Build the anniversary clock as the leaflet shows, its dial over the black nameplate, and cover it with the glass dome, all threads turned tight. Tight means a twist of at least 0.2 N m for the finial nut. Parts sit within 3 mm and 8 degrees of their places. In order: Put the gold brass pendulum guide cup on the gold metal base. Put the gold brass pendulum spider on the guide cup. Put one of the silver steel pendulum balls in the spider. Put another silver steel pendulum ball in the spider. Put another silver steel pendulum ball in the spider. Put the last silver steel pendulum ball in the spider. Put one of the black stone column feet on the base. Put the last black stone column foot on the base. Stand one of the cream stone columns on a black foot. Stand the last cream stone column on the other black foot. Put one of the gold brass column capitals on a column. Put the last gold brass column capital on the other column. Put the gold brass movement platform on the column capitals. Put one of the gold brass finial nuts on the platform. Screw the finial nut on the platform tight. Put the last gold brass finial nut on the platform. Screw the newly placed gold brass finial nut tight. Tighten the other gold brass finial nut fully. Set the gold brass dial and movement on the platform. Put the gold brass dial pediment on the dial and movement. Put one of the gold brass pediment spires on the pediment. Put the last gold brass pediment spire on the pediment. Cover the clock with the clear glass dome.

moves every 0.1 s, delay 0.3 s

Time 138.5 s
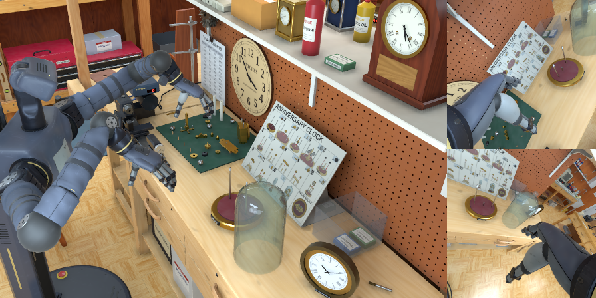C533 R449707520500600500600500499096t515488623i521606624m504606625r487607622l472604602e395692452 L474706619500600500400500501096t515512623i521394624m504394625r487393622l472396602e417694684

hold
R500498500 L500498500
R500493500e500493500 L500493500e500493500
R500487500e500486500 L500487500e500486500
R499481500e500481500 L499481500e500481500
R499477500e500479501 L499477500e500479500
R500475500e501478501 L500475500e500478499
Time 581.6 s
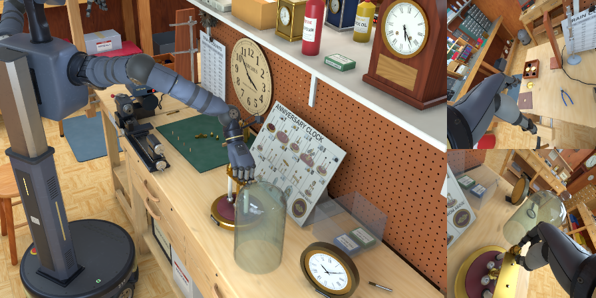C533 R519737563500600500530500405008t510529624i516560625m506545564r490541557l478541552e438650589 L354668797500600500452500412096t515512623i521394624m504394625r487393622l472396602e271656778

R501501501501535501500
R499501501501517501500
hold
R498500501500500500500t500510498
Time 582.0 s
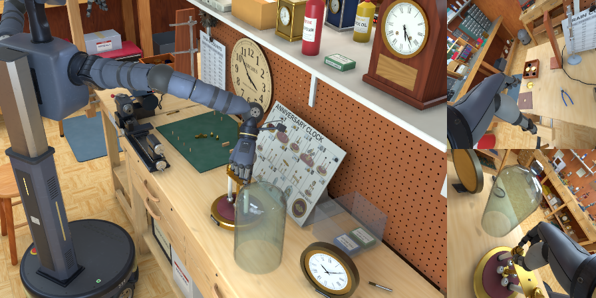C533 R520738564501600500458500409011t517528624i515563625m506545564r490543556l478541552e454666600 L355668798500600500452500412096t515512623i521394624m504394625r487393622l472396602e270656778

hold
Rt498509498
R500500500500500500500
hold
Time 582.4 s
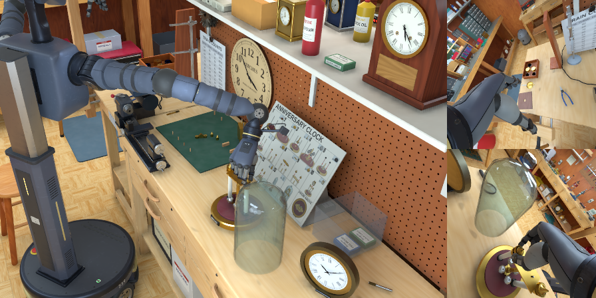C533 R520738564501600500454500411010t519528624i515562625m506545563r490543556l478541552e454668601 L355668798500600500452500412096t515512623i521394624m504394625r487393622l472396602e270656778

Rt498509498
hold
Rt498505499i500496499
Rt500501500i500499500
Rt501499500i500501500
Rt501498500i500503500
Rt500497500i500504500
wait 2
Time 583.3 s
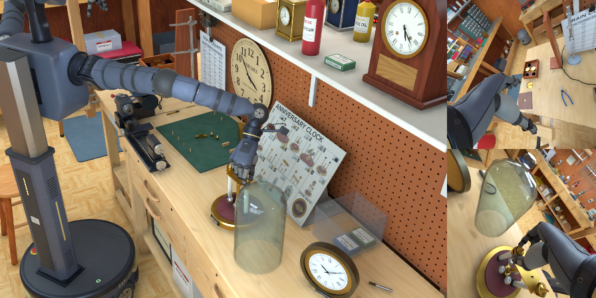C533 R520738563501600500454500411013t519526625i515564625m506545563r490543556l478541552e454668601 L355668798500600500452500412096t515512623i521394624m504394625r487393622l472396602e271656778

Rt498501500i500502500m500499504r500498504l500498502
R500499500500492500500t497501500r500499504l501498503
R500499500500474500500r500497505l500498505
R499499500500459500500m500500507r500499506
R498499500500454500500t499500500l500500503
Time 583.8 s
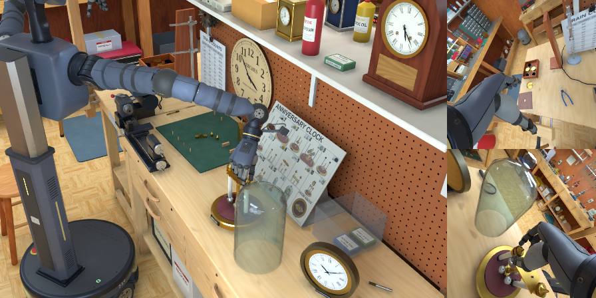C533 R520738563501600500456500410016t518524625i515568626m506544565r490542558l478540553e454666600 L355668798500600500452500412096t515512623i521394624m504394625r487393622l472396602e271656778

R499499500500453500500l500500503
R500500501500453500500m500500502l501500502
R500501501500454500500r500500501
R500500500500454500500l501500501
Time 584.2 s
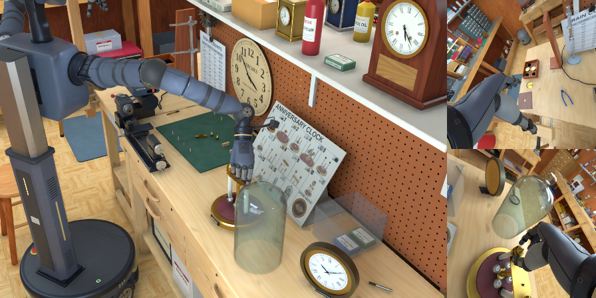C533 R520738563500600500506500400016t516525625i515569626m507543572r490540564l478539557e445655593 L355668798500600500452500412096t515512623i521394624m504394625r487393622l472396602e271656778

R500499500501456500500
R500499499501462499500t499499500
R500500499500467499500
R501500499500469500500
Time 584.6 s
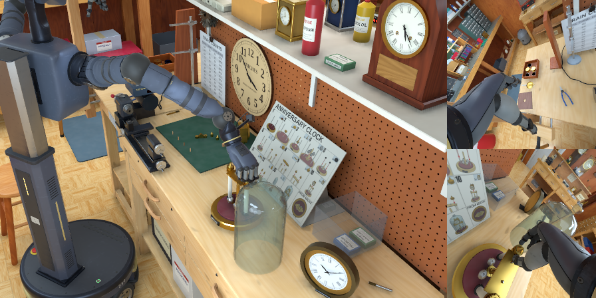C533 R520738564500600500570500429015t516526625i515569626m507543573r490540566l479539559e433649585 L355668798500600500452500412096t515512623i521394624m504394625r487393622l472396602e271656778

R501500500500469500500
R500500500500469500500
R500500500499467500500
R500500500499464500500
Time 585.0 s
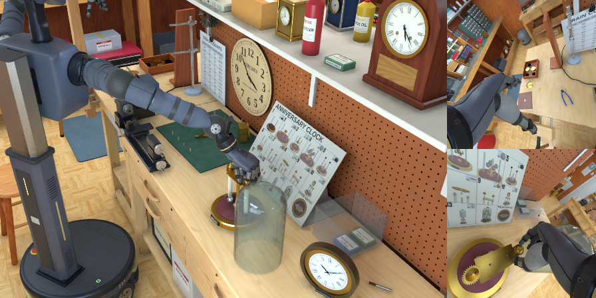C533 R520738564500600500597500474016t515525625i515569626m507543573r490540566l479539559e422660575 L355668798500600500452500412096t515512623i521394624m504394625r487393622l472396602e271656778

R500500501500463500500
R500500501500474499500
R500500500500489499500
hold
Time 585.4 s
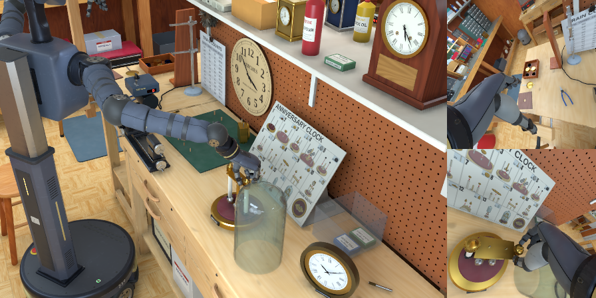C533 R520738564500600500595500531016t515525625i515569626m507543573r490540566l479539559e423682572 L354668798500600500452500412096t515512623i521394624m504394625r487393622l472396602e271656778

hold
R499500501492500497500
R499501502485500494500
R498500503484501492500
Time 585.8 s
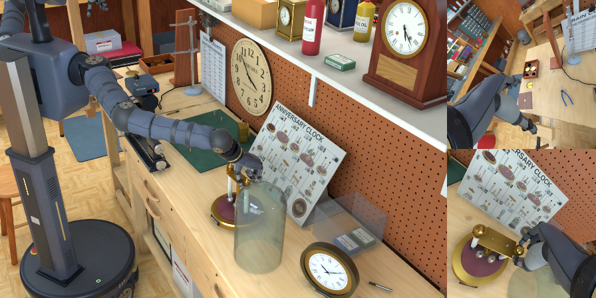C533 R520738564501600501589499546016t515525625i515569626m507543573r490540566l479539559e425684573 L355668798500600500452500412096t515512623i521394624m504394625r487393622l472396602e271656778

R497500503484501491500
R498500503484500491500
R499501503484500492500
R499502502484500492500
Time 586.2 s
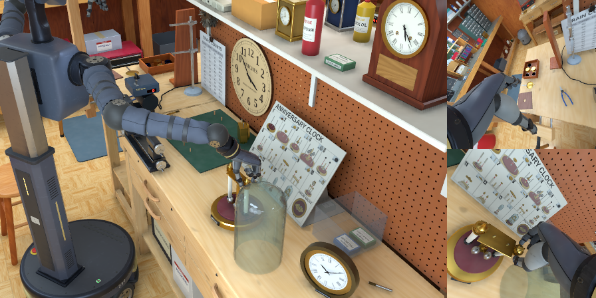C533 R520738564510598480589500546016t515525625i515569626m507543573r490540566l479539559e416677569 L355668798500600500452500412096t515512623i521394624m504394625r487393622l472396602e271656778

R498502503484500492500
R497502504486499492500
R498502504487499493500
R499502501487500493500
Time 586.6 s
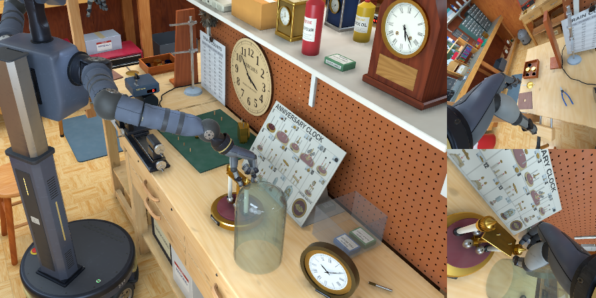C533 R520738564522588457589500545016t515525625i515569626m507543573r490540566l479539559e414665570 L355668798500600500452500412096t515512623i521394624m504394625r487393622l472396602e271656778

R500502500485500492500
R500502501484500491500
R499502502483500491500
R499501502487500493500
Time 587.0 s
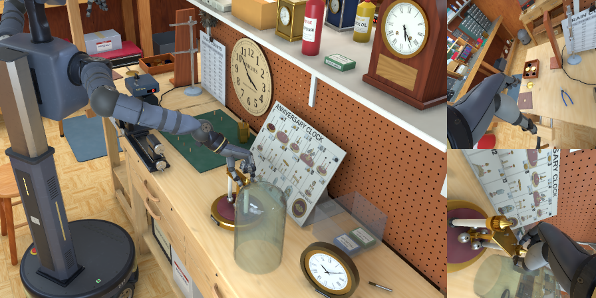C533 R519739565530576442589500546016t515525625i515569626m507543573r490540566l479539559e411670568 L355668798500600500452500412096t515512623i521394624m504394625r487393622l472396602e271656778

R500501501494500497500
hold
hold
Rt500506500i500494500
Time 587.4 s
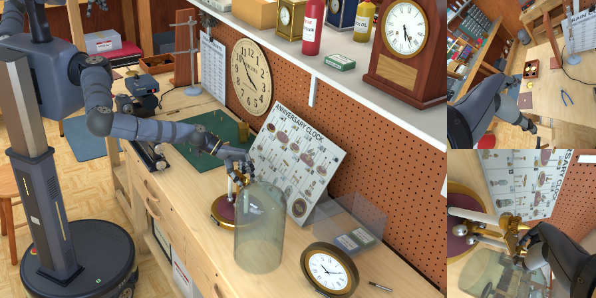C533 R519739565538557428589499546016t515525625i515569626m507543573r490540566l479539559e407685567 L355668798500600500452500412096t515512623i521394624m504394625r487393622l472396602e271656778

R500499500
Rt500506500i500494500
Rt500506498i500493498
Rt502518494i503481494m500500498r500500498l500500498
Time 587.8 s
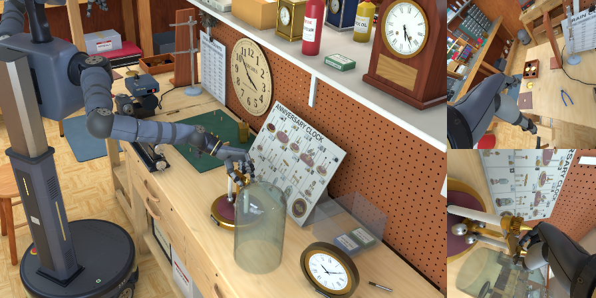C533 R519739565538556427589500546012t515527625i515566626m507543573r490540566l479539559e407686567 L355668798500600500452500412096t515512623i521394624m504394625r487393622l472396602e271656778

Rt503530488i505471487m500500497r500500497
Rt504534486i507468485m500500497l501500497
Rt504534485i506467484m500500497r500500497l501501497
R500500500500504500500i505468485m500500497r500500497
R501499501500510500500m500500497l500500498
R501499501500514500500m500500497r500500497l500500498
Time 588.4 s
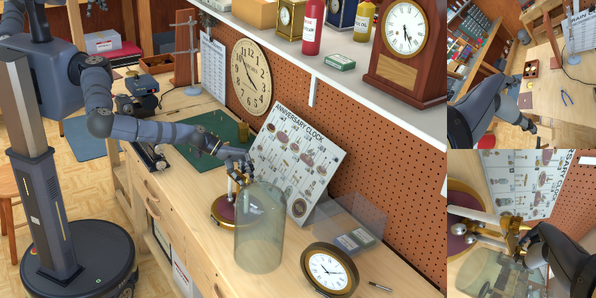C533 R519739565539556427589500547008t515530624i515563625m507543571r490540563l479539557e407686567 L355668798500600500452500412096t515512623i521394624m504394625r487393622l472396602e271656778

R502499501499515500500
R502499501499516500500m500500497r500501497l500501498
R502499500500516500500
R502499502500515500500
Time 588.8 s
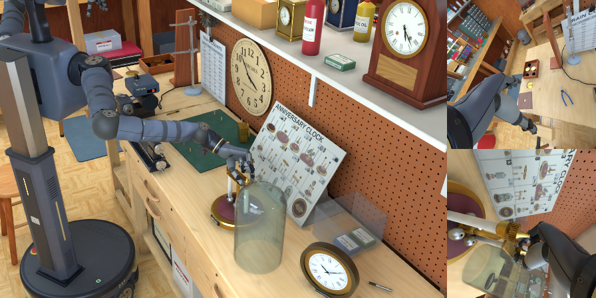C533 R520739565527556422595500533008t515530624i516563625m507543567r490540560l479540554e410688568 L355668798500600500452500412096t515512623i521394624m504394625r487393622l472396602e271656778

R502499502500515500500m500501498r500501498l500501498
R502499502500516500500e521506511
R502499503500516500500
R502499503500515500500t505532486m500501499r499501499
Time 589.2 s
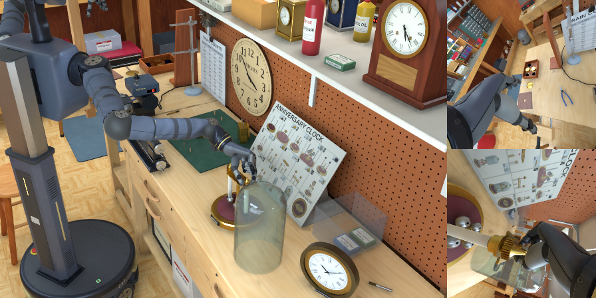C533 R520739564506556417600500507007t514531624i515563625m507544564r490541557l479541552e421690572 L355668797500600500452500412096t515512623i521394624m504394625r487393622l472396602e271656778

R503499502500515500500
R502499503500512500500
R501499503
hold
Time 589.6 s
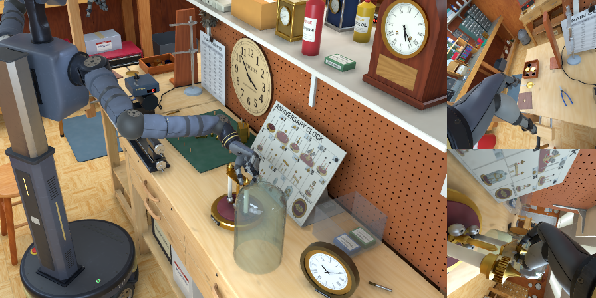C533 R520739564486556418599499483008t514531624i515562625m507545563r490542556l478541551e430692578 L355668797500600500452500412096t515512623i521394624m504394625r487393622l472396602e271656778

hold
hold
R500499501500500500500
hold
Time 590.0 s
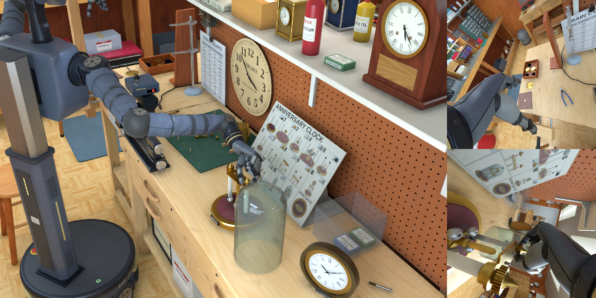C533 R520739564483556419598499478008t514531624i515563625m507545562r490542556l478541551e432692579 L355668797500600500452500412096t515512623i521394624m504394625r487393622l472396602e271656778

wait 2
Rt503521493i503480493
Rt500503499i500497499
Rt500495501i500503500
R502499506t500494500i500504500
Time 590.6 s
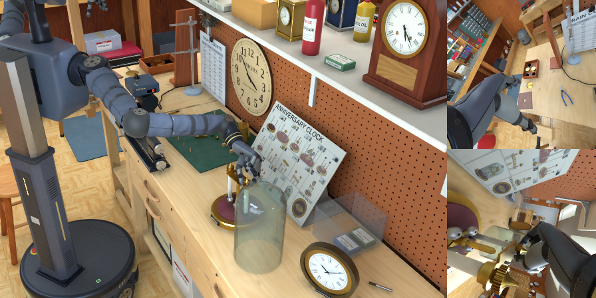C533 R519739563482556419597499478003t514535623i516560625m507545562r490542556l478541551e432692578 L355668797500600500452500412096t515512623i521394624m504394625r487393622l472396602e271656778

Rt500494500i500504500
Rt500494500i500505500m500500502r500499501l500499501
Rt501495500i500505500m500499506r500497503l501498503
Rt501497500i500502500r500498506l500499504
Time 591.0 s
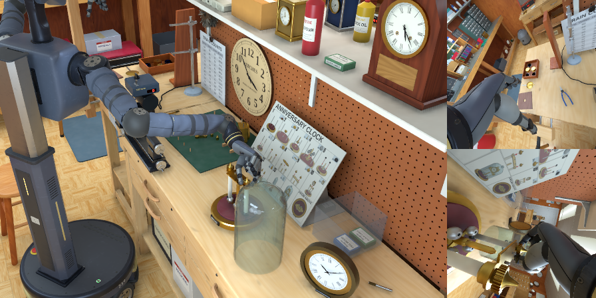C533 R520739564482556419598499478011t514529624i515565625m507545562r490542556l478541551e432692579 L355668798500600500452500412096t515512623i521394624m504394625r487393622l472396602e271656778

R499500500500497500500t501500500m499500506l500499503
R499499501500490501500m499500506l500499505
R498498502500485501500m500500502r500500502
R497499501500482500500m500500502r500500502l501500504
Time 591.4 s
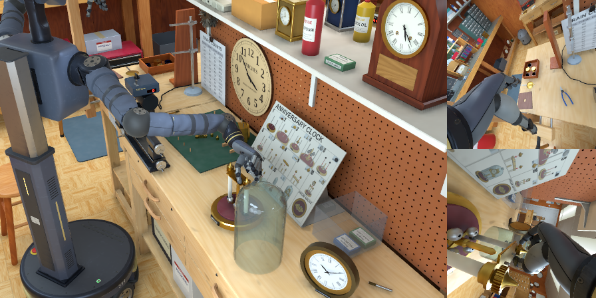C533 R520739565484556419598499480018t514524624i515569625m507544568r490540561l478540554e431692578 L355668798500600500452500412096t515512623i521394624m504394625r487393622l472396602e270656778

R497500501500481499500m500500502r500500502l501500502
R497500500500482500500r500500502
R497500500500482500500r500500502e475498489
R497500500500482500500m500500501r500500502
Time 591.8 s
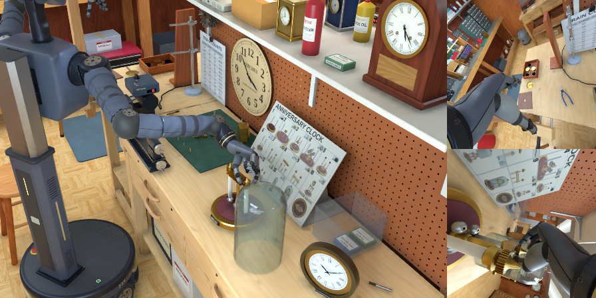C533 R520738565502556417600500503017t515525624i515569625m506544571r490540563l478539559e425691574 L355668798500600500452500412096t515512623i521394624m504394625r487393622l472396602e271656778

R497500499501482500500m500500501
R497501498501482500500
R497501498500485500500
R499501500500492500500
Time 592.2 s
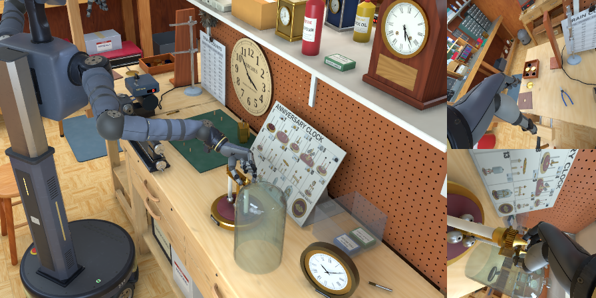C533 R520738565525556421595500530017t515525624i515569625m506544574r490540566l479539559e414689569 L355668798500600500452500412096t515512623i521394624m504394625r487393622l472396602e271656778

hold
R500500500
R500500500t501504500i500496500
hold
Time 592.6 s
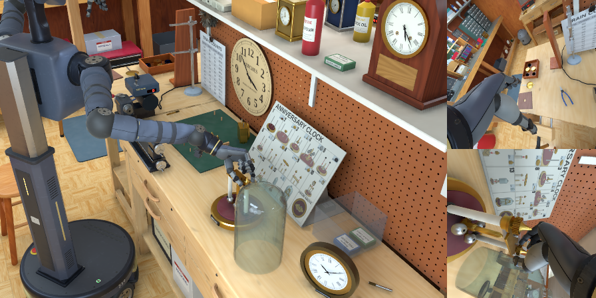C533 R519739565538556426589500546017t515525624i515569625m506544574r490540566l479539559e407686567 L355668798500600500452500412096t515512623i521394624m504394625r487393622l472396602e271656778

Ri499496500
Rt500503500i500496500
Rt500498500i500499500
Rt501509498i502490497m500500499r500500499
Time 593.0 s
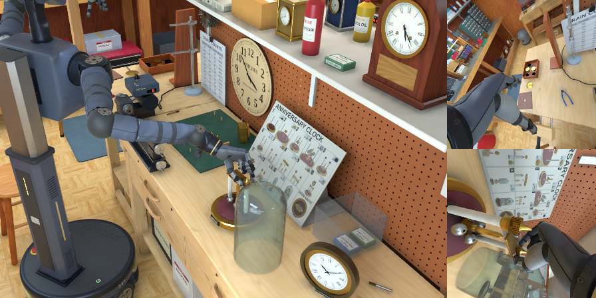C533 R519739565538556426589500546012t515527624i515566625m506544574r490540566l479539559e407686567 L355668798500600500452500412096t515512623i521394624m504394625r487393622l472396602e271656778

Rt502522493i504479492m500500497r500500497l500501498
Rt503533487i505469486l501500497
Rt503531487m500500497r500500497l501500497
Rt502526490i502476490m500500497r500500497l501501497
R501500499500502500500t502524491i502477491m500500497l501501498
R502500499500509500500t503528489i505474489m500500497r500500497l500500498
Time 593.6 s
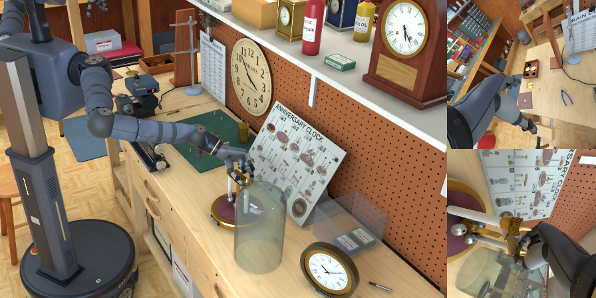C533 R519739565538556426589500546009t516530624i517563625m506544572r490540564l479539558e407686567 L355668798500600500452500412096t515512623i521394624m504394625r487393622l472396602e271656778

R502500499500514500500t504531487i506471487m500500497r500501497l500500498
R503500499500516500500m500500497l500500498
R503500499499517500500i505472487m500500497r500501497l500501498e520510508
R503499498499518500500m500500497r500501498l500501498
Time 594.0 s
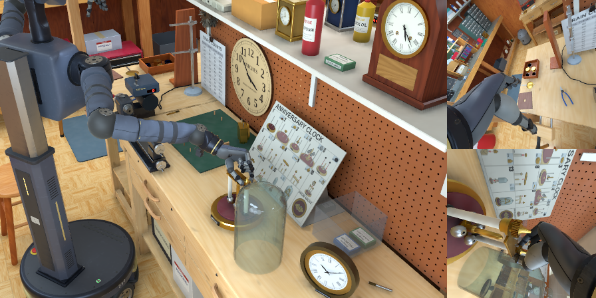C533 R519739566534556425591500541008t515530624i515562624m506544568r490540561l479540555e409687567 L354668798500600500452500412096t515512623i521394624m504394625r487393622l472396602e271656778

R503499497500518500500 L500499499
R502500498500517500500t504528489i503477490m500501498r500501499l500501499
R502500499500517500500i503477490r500501499l500501499
R502500499500517500500t505532486i504474488
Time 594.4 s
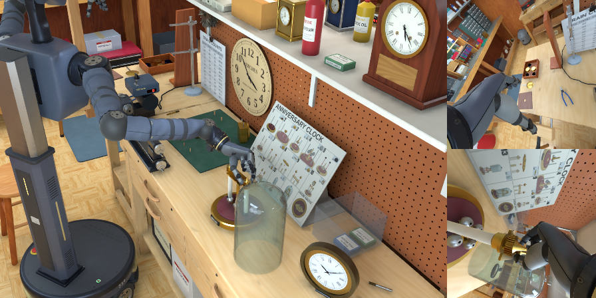C533 R520739566515556418598500517008t515529624i517562624m507544565r490541557l478541552e417690571 L355668798500600500452500412096t515512623i521394624m504394625r487393622l472396602e271657778

R502499499500514500500t506533486i504473488r499501499
R501500499499508501500
hold
R499500497
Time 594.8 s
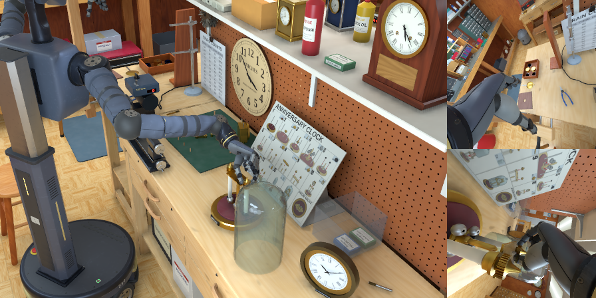C533 R520739566492557418599499490009t515529624i518562624m507545563r490542556l478542551e429692577 L355668798500600500452500412096t515512623i521394624m504394625r487393622l472396602e271656778

hold
R499500499
hold
hold
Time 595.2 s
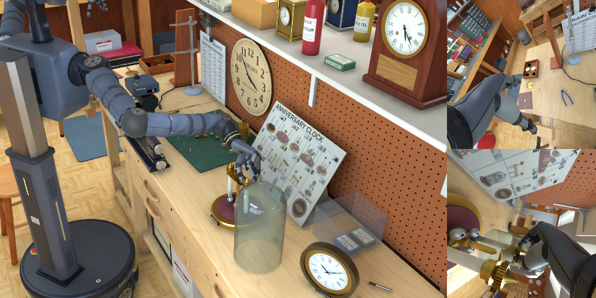C533 R520739566488556418599500485008t516530624i516561624m507545563r490542556l478542551e430691578 L355668798500600500452500412096t515512623i521394624m504394625r487393622l472396602e271656778

hold
Rt503522492i503481493
Rt501507498i501494498
Rt500499500i500501500
Rt500498500i500502500
Rt500497500i500503500
hold
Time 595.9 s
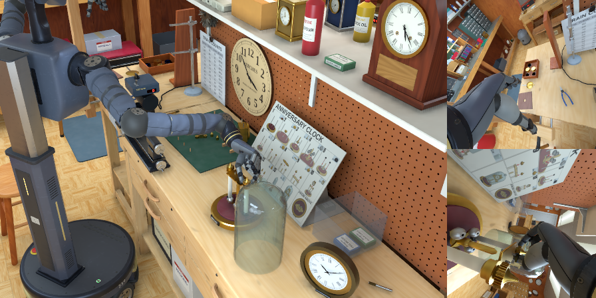C533 R520739566488556418599500485009t516530624i516563625m507545563r489542556l478542551e431691578 L355668798500600500452500412096t515512623i521394624m504394625r487393622l472396602e271656778

Rt500498500
hold
hold
hold
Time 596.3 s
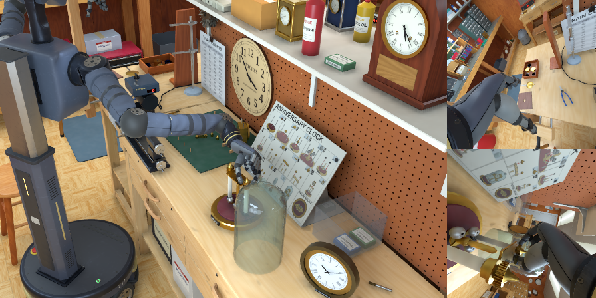C533 R520739565488556418599500485014t516527624i516566625m507545563r489542556l478542551e430691578 L355668798500600500452500412096t515512623i521394624m504394625r487393622l472396602e271656778

hold
R501500501t500498500m500500501r500500501l500500501
Ri499500500m500499505r500500503l500498504
Rt499499500i499501500m500499506r500499503l500499503
Ri499502501m500500506r500498507l501498505
Rm500501504r500499504l501500503
Rm500501504r500500504l500500503
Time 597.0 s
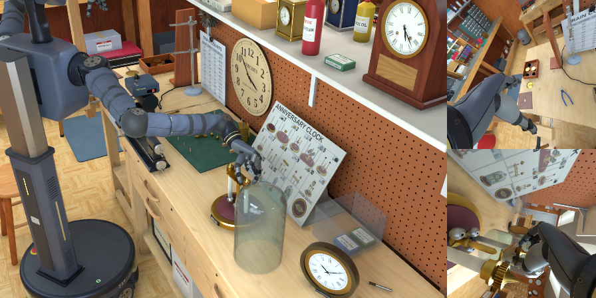C533 R520739566488556418599500485015t516525624i516566625m507544565r490542558l478541553e431691578 L355668798500600500452500412096t515512623i521394624m504394625r487393622l472396602e271656778

R499500499501496500500m500500502r500500502l500500502
R497499498501489500500t500500501m500500502r500500502
R496498498500485500500m500500502r500500502l501500501
R496498499500484499500r500500502l501500501
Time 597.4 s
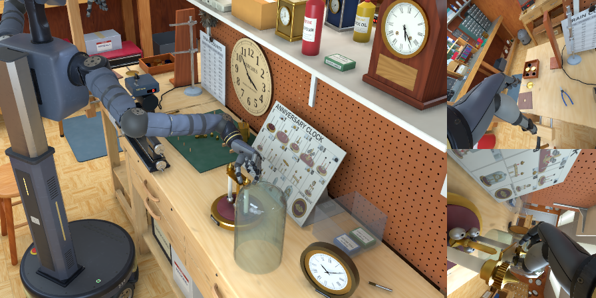C533 R521739566489556418599500486017t515525624i515569626m507545571r490541563l478540557e431691578 L355668798500600500452500412096t515512623i521394624m504394625r487393622l472396602e271656778

R497500500500483499500
R498501500500483500500m500499501r500499501
R498500499500484500500l500499501
R497500499500484500500e479498492
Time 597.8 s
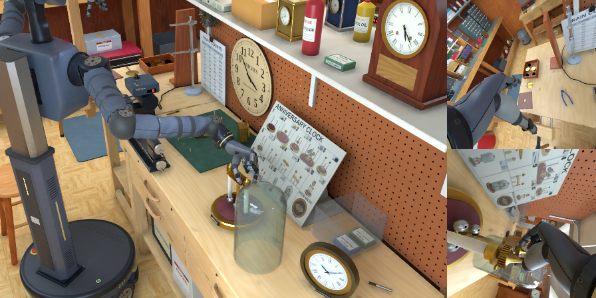C533 R520738565510556418599499512017t515525625i515569626m507544573r490541566l479540559e420690571 L354668798500600500452500412096t515512623i521394624m504394625r487393622l472396602e271656778

R497500499500483500500
R497501498500484500500
R498501499500488500500
R499501500
